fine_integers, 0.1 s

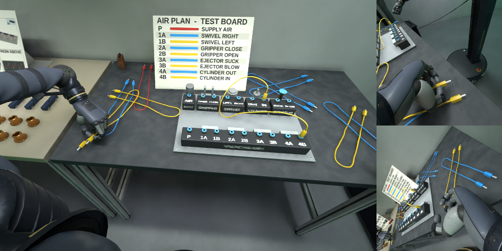R 581 -363 103, -14 98 -13, 91 8 -40, 13, tips 17 27 107, 18 67 107, 6 43 75, -10 40 66, -21 39 59. L 325 498 14, -35 -3 -94, -9 100 0, 1, tips 18 -34 106, 19 -56 108, 6 -43 69, -10 -40 62, -21 -40 56. Base. Head 26 49. Camera 121 34 528, 59 29 -75, 44 -90 0
58098,-36312,10275,-13957,-10676,-7519,1289,1710,2720,10682,1756,6673,10739,637,4345,7458,-996,3997,6561,-2131,3914,5934,32549,49817,1392,1317,-27806,214,84,1771,-3383,10639,1862,-5585,10765,643,-4349,6913,-952,-4024,6176,-2085,-3993,5625,0,0,0,4518,8516

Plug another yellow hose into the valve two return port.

58072,-36347,10278,-13955,-10677,-7524,1281,1712,2698,10692,1755,6678,10734,637,4347,7470,-1004,4006,6588,-2060,3940,6002,33126,48842,5349,1349,-28354,153,1,1858,-4218,10201,1990,-4754,10267,640,-4345,6731,-952,-4009,5977,-2078,-3990,5479,1,-1,-2,4513,8516
